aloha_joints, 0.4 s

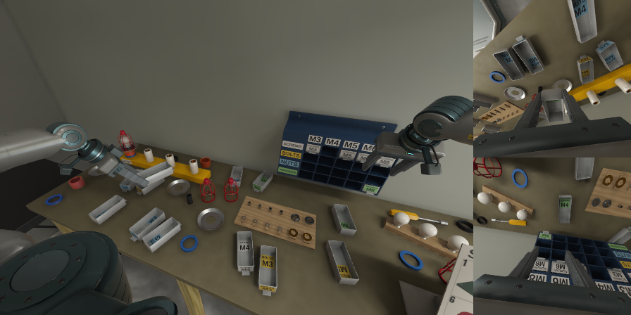R joints 108 16 -107 82 -94 60 -129, 786 -2 259, 48 16 -86, -31 95 1, 68. L joints 82 125 -87 119 100 -56 -16, 318 661 177, 50 -7 -87, 14 99 1, 51. Torso joints 736. Base. Head 38 34. Camera 124 58 630, 65 52 -56, 62 -78 0
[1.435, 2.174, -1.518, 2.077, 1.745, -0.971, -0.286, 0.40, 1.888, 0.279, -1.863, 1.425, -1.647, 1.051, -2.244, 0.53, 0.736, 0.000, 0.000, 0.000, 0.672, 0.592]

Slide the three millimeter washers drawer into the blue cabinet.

[1.478, 1.978, -1.500, 2.170, 1.868, -1.087, -0.580, 0.31, 1.922, 0.412, -1.845, 1.856, -1.694, 0.980, -2.283, 0.53, 0.738, 0.000, 0.000, 0.000, 0.672, 0.592]
